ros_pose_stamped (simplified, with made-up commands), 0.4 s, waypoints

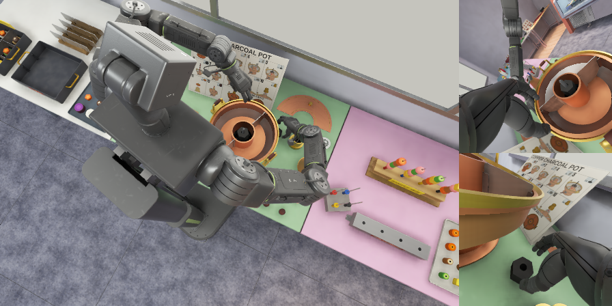R 462 -180 55, -20 23 -95, 55 83 9, 55, tips 12 6 105, 20 73 106, 6 73 106, -8 34 55, -18 33 50. L 391 8 273, 8 -9 -99, 14 99 -8, 47, tips 13 -9 105, 20 -69 105, 5 -69 105, -9 -34 55, -18 -33 50. Base. Camera -17 -271 1228, 20 17 -96, 63 -77 0
right_pose: {position: {x: 0.4624, y: -0.1803, z: 0.0550}, orientation: {x: -0.280, y: -0.947, z: -0.084, w: 0.130}}
right_gripper: {position: 0.0549}
right_thumb: {thumb_x: 0.0124, thumb_y: 0.0055, thumb_z: 0.1045}
right_index: {index_x: 0.0202, index_y: 0.0731, index_z: 0.1056}
right_middle: {middle_x: 0.0055, middle_y: 0.0730, middle_z: 0.1057}
right_ring: {ring_x: -0.0084, ring_y: 0.0340, ring_z: 0.0553}
right_little: {little_x: -0.0181, little_y: 0.0325, little_z: 0.0502}
left_pose: {position: {x: 0.3912, y: 0.0078, z: 0.2730}, orientation: {x: 0.069, y: 0.996, z: -0.042, w: 0.043}}
left_gripper: {position: 0.0472}
left_thumb: {thumb_x: 0.0131, thumb_y: -0.0094, thumb_z: 0.1045}
left_index: {index_x: 0.0200, index_y: -0.0691, index_z: 0.1053}
left_middle: {middle_x: 0.0054, middle_y: -0.0693, middle_z: 0.1053}
left_ring: {ring_x: -0.0086, ring_y: -0.0340, ring_z: 0.0553}
left_little: {little_x: -0.0182, little_y: -0.0333, little_z: 0.0496}
base: {forward: 0.0000, left: 0.0000, turn_left: 0.000}

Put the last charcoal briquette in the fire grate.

right_pose: {position: {x: 0.4549, y: -0.1723, z: 0.0211}, orientation: {x: -0.280, y: -0.947, z: -0.084, w: 0.131}}
right_gripper: {position: 0.0554}
right_thumb: {thumb_x: 0.0126, thumb_y: 0.0052, thumb_z: 0.1045}
right_index: {index_x: 0.0202, index_y: 0.0733, index_z: 0.1056}
right_middle: {middle_x: 0.0055, middle_y: 0.0732, middle_z: 0.1058}
right_ring: {ring_x: -0.0086, ring_y: 0.0339, ring_z: 0.0544}
right_little: {little_x: -0.0180, little_y: 0.0325, little_z: 0.0503}
left_pose: {position: {x: 0.3916, y: 0.0068, z: 0.2735}, orientation: {x: 0.069, y: 0.996, z: -0.042, w: 0.043}}
left_gripper: {position: 0.0474}
left_thumb: {thumb_x: 0.0131, thumb_y: -0.0096, thumb_z: 0.1045}
left_index: {index_x: 0.0199, index_y: -0.0693, index_z: 0.1053}
left_middle: {middle_x: 0.0054, middle_y: -0.0695, middle_z: 0.1054}
left_ring: {ring_x: -0.0087, ring_y: -0.0334, ring_z: 0.0555}
left_little: {little_x: -0.0180, little_y: -0.0333, little_z: 0.0497}
base: {forward: 0.0002, left: 0.0000, turn_left: 0.000}
